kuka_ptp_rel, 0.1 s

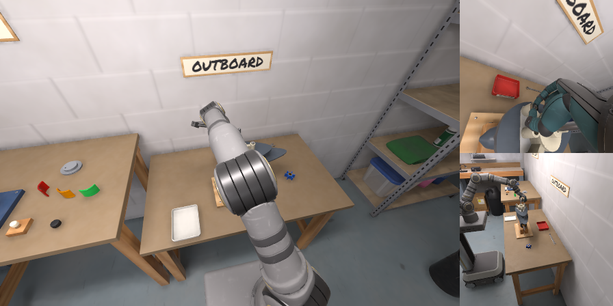R joints -37 30 -35 82 -12 46 52, 597 43 314, 0 0 -100, 82 -57 0, 3, tips 15 27 90, 15 48 92, 5 37 54. Torso joints 529. Base. Head -12 44. Camera 20 142 805, 70 -15 -69, -21 -98 0

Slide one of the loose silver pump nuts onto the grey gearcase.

PTP_REL {A1 0.72, A2 -1.42, A3 1.37, A4 2.22, A5 0.27, A6 -2.51, A7 -3.37}
GRIP(0.0)
